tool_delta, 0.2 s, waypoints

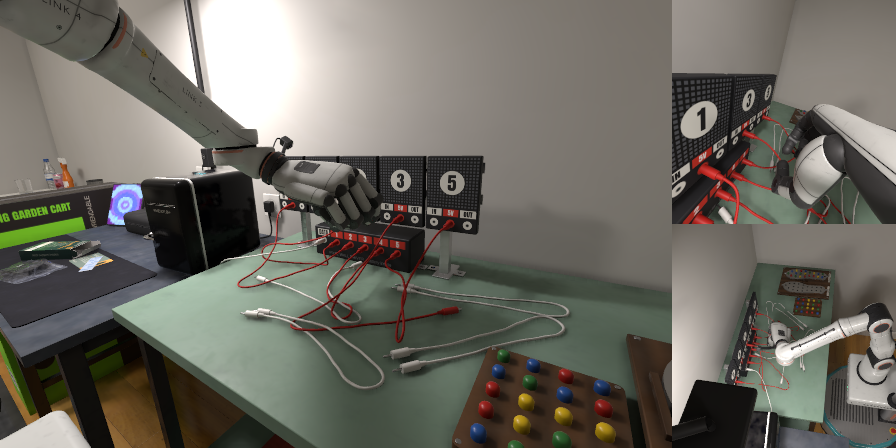R 40 192 623, 47 87 17, 78 -32 -54, 3, tips 24 49 154, 25 85 157, 9 62 105, -14 57 93, -30 55 84. Base. Camera 1097, -2 28 96, 100 6 0

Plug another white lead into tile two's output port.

R468467508515504499499t500500500i500499500m500500500r500500500l500500500 B500500500
